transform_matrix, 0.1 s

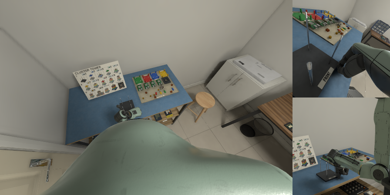R 473 14 18, 19 6 -98, 28 -96 0, 0, tips 16 46 148, 27 55 148, 8 52 83, -14 49 74. Base. Camera 92 -14 893, 52 -11 -85, -20 -98 0
matrix: 0.942 0.277 0.189 0.473 0.271 -0.961 0.058 0.014 0.198 -0.004 -0.980 0.018; gripper: 0.000; thumb: 0.016 0.046 0.148; index: 0.027 0.055 0.148; middle: 0.008 0.052 0.083; ring: -0.014 0.049 0.074
base: 0.000 0.000 0.000

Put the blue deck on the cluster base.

matrix: 0.939 0.279 0.200 0.493 0.273 -0.960 0.056 0.011 0.208 0.002 -0.978 0.015; thumb: 0.021 0.071 0.138; index: 0.028 0.040 0.140; middle: 0.008 0.052 0.079; ring: -0.014 0.050 0.071
